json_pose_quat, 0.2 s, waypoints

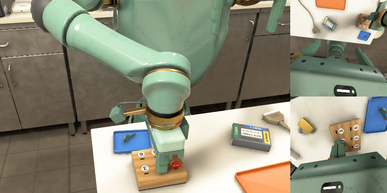R 592 -122 51, 0 0 -100, -100 -9 0, 1. L 472 55 299, 0 0 -100, 0 -100 0, 110. Camera 981 -208 489, -82 11 -56, 12 99 1
{"right": {"position": [0.592, -0.122, 0.051], "rotation": [0.002, -0.738, 0.675, -0.001], "gripper": 0.001}, "left": {"position": [0.472, 0.055, 0.299], "rotation": [0.000, -1.000, 0.000, 0.001], "gripper": 0.110}}

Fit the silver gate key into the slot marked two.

{"right": {"position": [0.592, -0.121, 0.048], "rotation": [0.003, -0.738, 0.675, -0.001], "gripper": 0.000}}
